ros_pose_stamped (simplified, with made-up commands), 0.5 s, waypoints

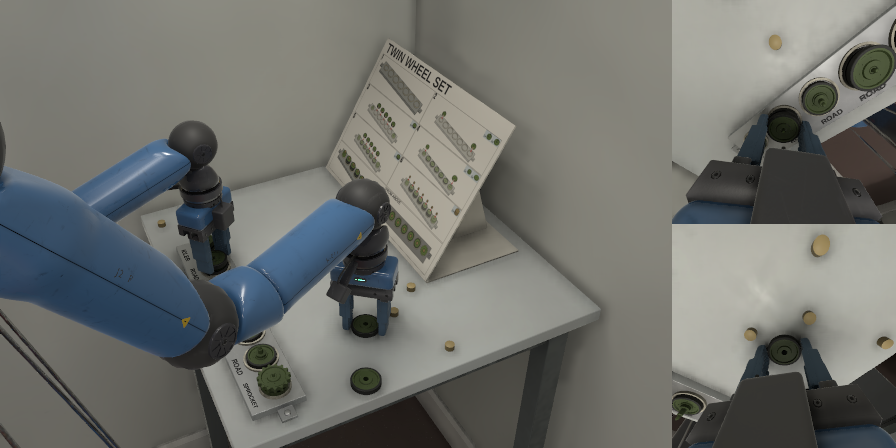R 544 -18 814, 0 -1 -100, 71 -71 0, 47. L 393 238 838, 1 0 -100, -82 -58 -1, 45. Base. Camera 131 -712 1596, 38 71 -59, 87 -49 -4
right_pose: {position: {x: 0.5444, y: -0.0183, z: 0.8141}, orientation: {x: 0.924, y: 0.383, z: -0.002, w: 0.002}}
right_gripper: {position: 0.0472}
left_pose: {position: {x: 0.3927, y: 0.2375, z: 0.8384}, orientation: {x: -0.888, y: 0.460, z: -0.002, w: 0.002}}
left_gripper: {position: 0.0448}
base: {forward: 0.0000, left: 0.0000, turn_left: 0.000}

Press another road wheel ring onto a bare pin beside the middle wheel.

right_pose: {position: {x: 0.5454, y: -0.0179, z: 0.8138}, orientation: {x: 0.924, y: 0.383, z: -0.001, w: 0.002}}
right_gripper: {position: 0.0346}
left_pose: {position: {x: 0.3930, y: 0.2373, z: 0.8280}, orientation: {x: -0.888, y: 0.460, z: 0.000, w: 0.000}}
left_gripper: {position: 0.0598}
base: {forward: -0.0001, left: 0.0000, turn_left: 0.000}
